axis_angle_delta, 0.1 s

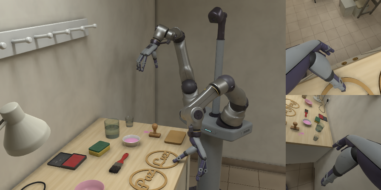R 395 -212 286, 0 0 -100, 100 0 0, 106, tips 16 -12 136, 28 115 137, 6 116 138, -18 116 134. L 685 420 -23, 60 -20 -77, 45 -72 53, 106, tips 16 13 135, 28 -115 137, 5 -116 138, -18 -116 134. Camera 1548 1228 732, -57 -75 -32, -79 61 -1

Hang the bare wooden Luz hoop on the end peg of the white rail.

left position: -1.7 2.7 0.0; rotation: 0.62 0.64 -0.45 0.1; thumb: 0.0 -0.2 0.1
